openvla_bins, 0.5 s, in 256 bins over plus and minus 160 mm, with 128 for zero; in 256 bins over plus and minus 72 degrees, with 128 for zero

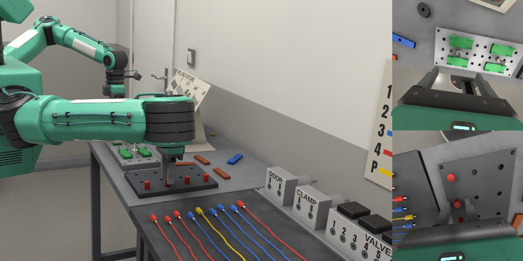R -86 142 1257, -6 96 29, -40 -29 87, 36. L -308 -60 1577, -6 96 29, 41 29 -87, 92. Base. Camera 549, 6 -96 -29

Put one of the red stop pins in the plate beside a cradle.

128 131 129 128 128 128 16 128 128 128 128 128 128 213 128 128 128
